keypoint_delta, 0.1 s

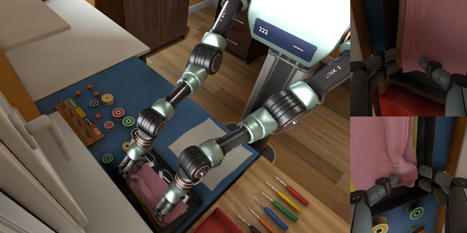R -117 793 385, -32 90 -30, -66 -44 -61, 30, tips 0 -24 146, 12 23 147, -12 23 146. L 11 792 246, -32 90 -30, 66 44 61, 30, tips 0 24 145, 12 -23 146, -12 -23 146. Base. Camera 837, 4 77 63, 100 -5 0

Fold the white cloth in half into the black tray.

R501491501512508512487491488t500489500i500511500m500511500 L501490501514508513488490488t500511500i500489500m500489500 B500500500
